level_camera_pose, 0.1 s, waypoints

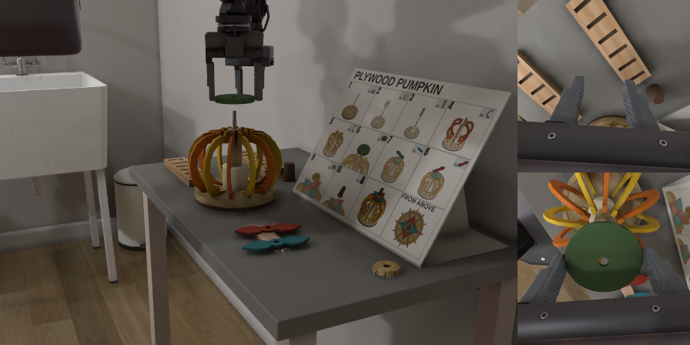R -48 162 1133, 0 100 -1, 100 0 8, 79. L -22 203 1405, 0 100 0, 96 0 -28, 40. Base. Camera 1146, 0 28 96, 100 0 0
R488540533500600499600500508079 L494551601500600500596500472040 B500500500

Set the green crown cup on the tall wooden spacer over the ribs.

R488541536499600500600501507070 L495551601500600500596500471040
